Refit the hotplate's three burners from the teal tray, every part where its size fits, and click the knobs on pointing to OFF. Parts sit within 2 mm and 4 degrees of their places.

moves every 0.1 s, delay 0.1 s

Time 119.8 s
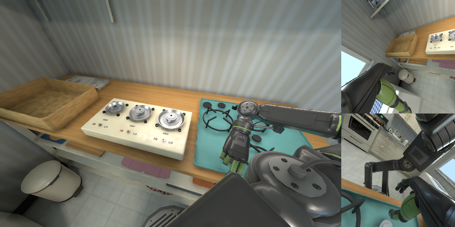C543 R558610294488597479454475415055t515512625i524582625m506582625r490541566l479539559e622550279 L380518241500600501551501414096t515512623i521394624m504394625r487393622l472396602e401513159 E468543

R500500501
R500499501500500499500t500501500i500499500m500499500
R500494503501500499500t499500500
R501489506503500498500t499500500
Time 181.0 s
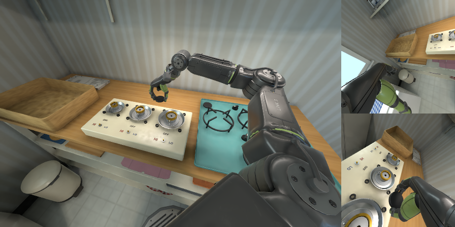C543 R487586373501600500408501539043t515517624i524574626m506575625r490543556l478542551e575547335 L380519241500600501551501414096t515512623i521394624m504394625r487393622l472396602e402514158 E468543

R451505486500494501500e459500510
R466506490500496501500e470502506
R483507494e484504503
R496506497501499500500e495503501
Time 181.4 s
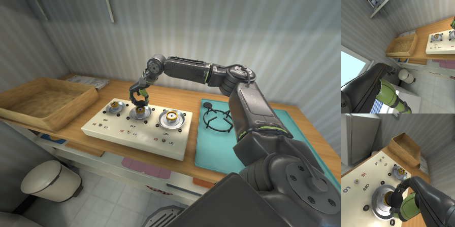C543 R461590367501600499404501528043t515517624i524574626m506575625r490543556l478542551e557547340 L380519241500600501551501414096t515512623i521394624m504394625r487393622l472396602e402514158 E468543

R501502499e499500500
R502499500500500501500
hold
R501498500
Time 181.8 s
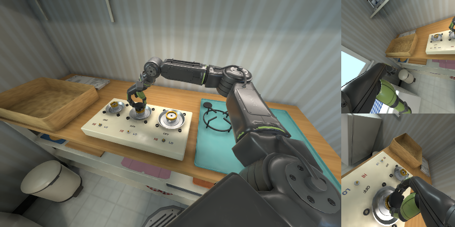C543 R460591366500600500404500527043t515517624i524574626m506575625r490543556l478542551e556548340 L380518241500600501551501414096t515512623i521394624m504394625r487393622l472396602e402513158 E468543

hold
hold
R503499499
Rt500518497i499491498
hold
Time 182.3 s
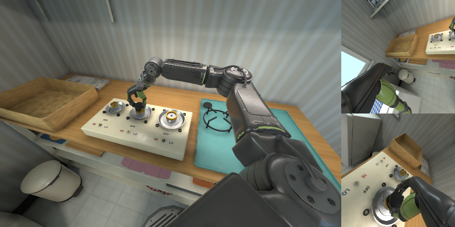C543 R460591366500600500404500528043t515517624i524574626m506575625r490543556l478542551e556548340 L380519241500600501551501414096t515512623i521394624m504394625r487393622l472396602e402513158 E468543

hold
hold
hold
hold
hold
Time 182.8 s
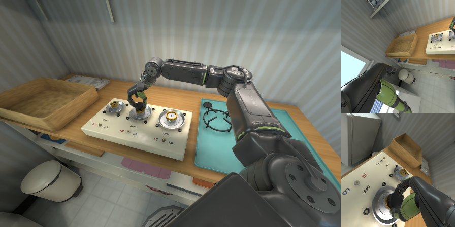C543 R460591366500600500404500528043t514517624i524574625m506575625r490543556l478542551e556548340 L380519241500600501551501414096t515512623i521394624m504394625r487393622l472396602e402513158 E468543

R501501500501500500500
R500504500
R500505499
R500503499
R501503499
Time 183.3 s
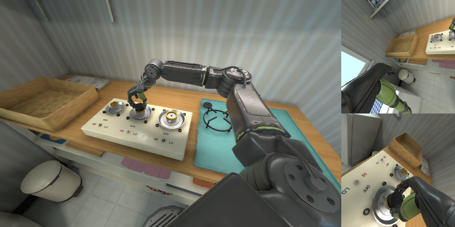C543 R460593366500600501404500528043t514517624i524574625m506575625r490543556l478542551e556549340 L380518241500600501551501414096t515512623i521394624m504394625r487393622l472396602e402513158 E468543

R501504500
R501504500
R501502499
hold
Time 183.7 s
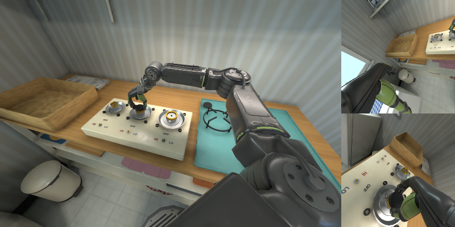C543 R459596366500600500404500528043t514517624i524574625m506575625r490543556l478542551e556550340 L380518241500600501551501414096t515512623i521394624m504394625r487393622l472396602e402513158 E468543

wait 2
R502500500t501509499i499496499m500495499
Rt501500500i500499500m500499500
Rt500498500i500502500m500502500
Rt500496500i500504500m500504500
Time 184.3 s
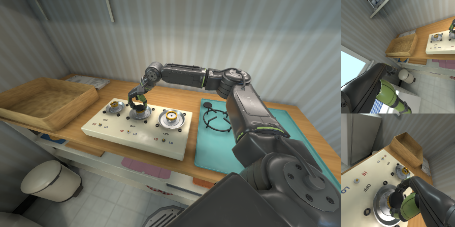C543 R460596366500600501404500528044t514516625i524574625m506576625r490543556l478542551e556550340 L380519241500600501551501414096t515512623i521394624m504394625r487393622l472396602e402513158 E468543

Rt500496500i500507500m500506500r500499502l500499501
Rm500504500r500497503l501497503
Rt500499500i500503500r500498506l501498505
Rt501501500r500499504
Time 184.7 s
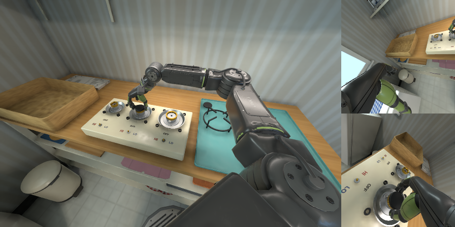C543 R460596366500600501404500528054t514512625i524580625m506581625r490541557l478541552e556550340 L380518241500600501551501414096t515512623i521394624m504394625r487393622l472396602e402513158 E468543

Rr500500503l500500502
Rr500500502l500500503
Rr500500502
Rr500500502l500500503
Rr500500502
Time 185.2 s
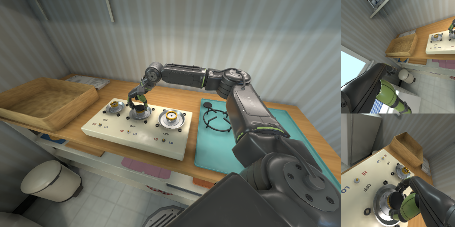C543 R460596366500600501404500528054t515512625i524581625m506581625r490540563l478539557e556550340 L380518241500600501551501414096t515512623i521394624m504394625r487393622l472396602e402513158 E468543

R501496499t500499500i500501500m500501500r500500502
R501490499r500500502l501500501
R501483499
R501477500
